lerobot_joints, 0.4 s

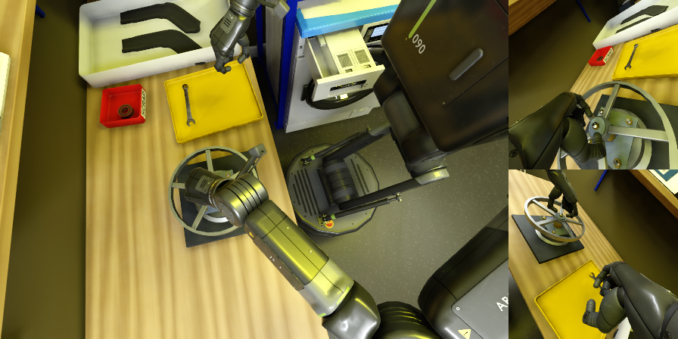R joints 105 75 -122 129 57 -44 44, 385 -253 189, 0 0 -100, 91 42 0, 13, tips 17 27 106, 18 67 108, 6 44 74, -10 40 66, -21 39 60. L joints 66 34 -81 95 52 -48 27, 518 50 129, 6 -5 -100, -76 64 -8, 19, tips 19 -22 108, 17 -69 108, 7 -44 67, -10 -42 59, -22 -40 54. Torso joints 373. Base. Camera 412 222 710, -2 -31 -95, -97 23 -6
{"right_j1.pos": 105.1, "right_j2.pos": 74.9, "right_j3.pos": -121.7, "right_j4.pos": 129.5, "right_j5.pos": 56.6, "right_j6.pos": -44.0, "right_j7.pos": 43.5, "right_grip.pos": 14, "right_thumb_x.pos": 17.3, "right_thumb_y.pos": 27.2, "right_thumb_z.pos": 106.3, "right_index_x.pos": 17.6, "right_index_y.pos": 66.7, "right_index_z.pos": 108.3, "right_middle_x.pos": 6.2, "right_middle_y.pos": 43.8, "right_middle_z.pos": 74.0, "right_ring_x.pos": -9.5, "right_ring_y.pos": 40.5, "right_ring_z.pos": 65.6, "right_little_x.pos": -21.5, "right_little_y.pos": 39.2, "right_little_z.pos": 59.6, "left_j1.pos": 65.8, "left_j2.pos": 34.3, "left_j3.pos": -81.3, "left_j4.pos": 95.3, "left_j5.pos": 51.9, "left_j6.pos": -48.0, "left_j7.pos": 27.3, "left_grip.pos": 20, "left_thumb_x.pos": 18.7, "left_thumb_y.pos": -22.4, "left_thumb_z.pos": 107.7, "left_index_x.pos": 17.3, "left_index_y.pos": -69.4, "left_index_z.pos": 107.9, "left_middle_x.pos": 6.6, "left_middle_y.pos": -44.2, "left_middle_z.pos": 67.0, "left_ring_x.pos": -9.9, "left_ring_y.pos": -41.7, "left_ring_z.pos": 58.9, "left_little_x.pos": -22.0, "left_little_y.pos": -40.2, "left_little_z.pos": 53.7, "t1.pos": 372.6, "forward.pos": 0.0, "left.pos": 0.0, "turn_left.pos": 0.0}

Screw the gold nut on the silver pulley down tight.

{"right_j1.pos": 105.1, "right_j2.pos": 74.9, "right_j3.pos": -121.7, "right_j4.pos": 129.5, "right_j5.pos": 56.5, "right_j6.pos": -44.0, "right_j7.pos": 43.6, "right_grip.pos": 14, "right_thumb_x.pos": 17.2, "right_thumb_y.pos": 27.1, "right_thumb_z.pos": 106.3, "right_index_x.pos": 17.6, "right_index_y.pos": 66.7, "right_index_z.pos": 108.2, "right_middle_x.pos": 6.2, "right_middle_y.pos": 43.8, "right_middle_z.pos": 74.1, "right_ring_x.pos": -9.5, "right_ring_y.pos": 40.4, "right_ring_z.pos": 65.6, "right_little_x.pos": -21.1, "right_little_y.pos": 39.1, "right_little_z.pos": 59.2, "left_j1.pos": 69.9, "left_j2.pos": 39.1, "left_j3.pos": -80.0, "left_j4.pos": 102.7, "left_j5.pos": 53.6, "left_j6.pos": -54.3, "left_j7.pos": 32.3, "left_grip.pos": 34, "left_thumb_x.pos": 15.7, "left_thumb_y.pos": -13.4, "left_thumb_z.pos": 107.7, "left_index_x.pos": 15.5, "left_index_y.pos": -79.5, "left_index_z.pos": 109.4, "left_middle_x.pos": 6.6, "left_middle_y.pos": -44.2, "left_middle_z.pos": 73.0, "left_ring_x.pos": -9.9, "left_ring_y.pos": -39.8, "left_ring_z.pos": 65.8, "left_little_x.pos": -21.8, "left_little_y.pos": -39.9, "left_little_z.pos": 57.8, "t1.pos": 373.2, "forward.pos": 0.0, "left.pos": -0.2, "turn_left.pos": 0.0}
